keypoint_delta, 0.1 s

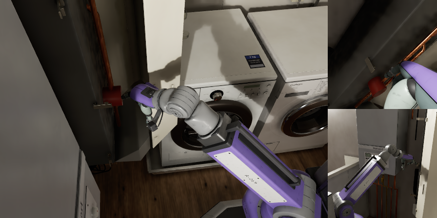R -90 695 552, -25 94 22, -72 -33 61, 65, tips 15 -10 122, 16 103 119, 7 36 87, -9 31 78, -19 32 71. Camera 1850, 0 78 62, 100 0 0

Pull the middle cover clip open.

R501504511504501499495497501t500500500i500500500m500500501r500500500l501500500
